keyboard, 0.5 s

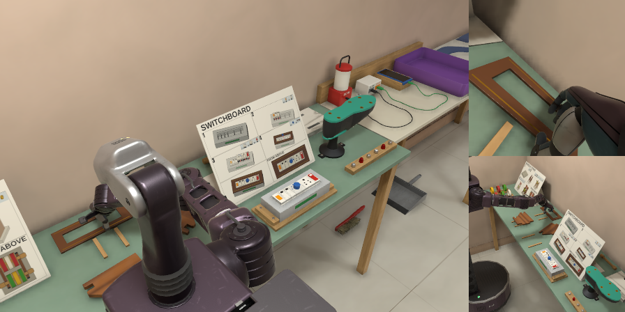R -436 910 862, 0 100 -1, -62 1 78, 21, tips 14 16 90, 14 62 91, 6 36 62, -8 34 55, -18 33 50. Base. Camera 1713, -1 60 80, 100 2 0

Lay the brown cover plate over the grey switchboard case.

> d1 f24
